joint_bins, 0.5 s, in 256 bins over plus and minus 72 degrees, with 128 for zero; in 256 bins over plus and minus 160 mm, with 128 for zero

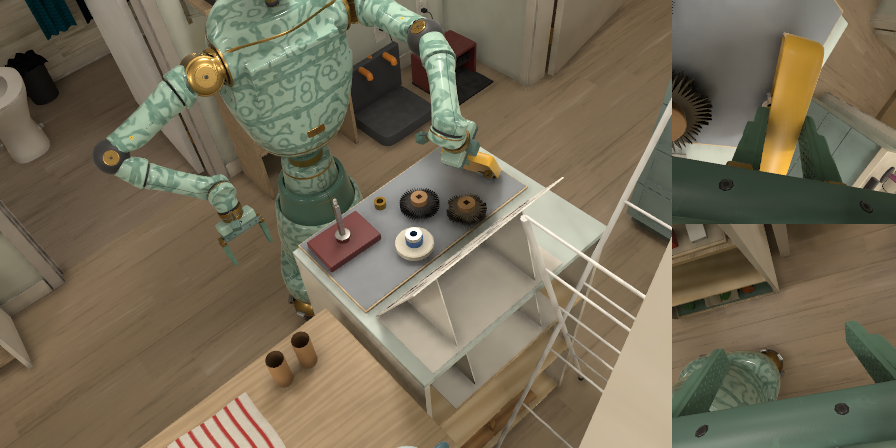R joints 27 79 -79 129 30 -57 -91, 285 -336 785, 35 4 -93, 9 -100 -1, 110. L joints 103 7 -116 44 -132 133 -171, 575 219 1028, -23 48 -84, -37 76 54, 29. Torso joints 353. Base. Camera 1426 -504 2113, -61 24 -76, 52 84 -15

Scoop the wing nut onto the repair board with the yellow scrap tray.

128 128 128 128 128 128 128 255 130 135 129 138 128 127 132 45 128 128 128 128
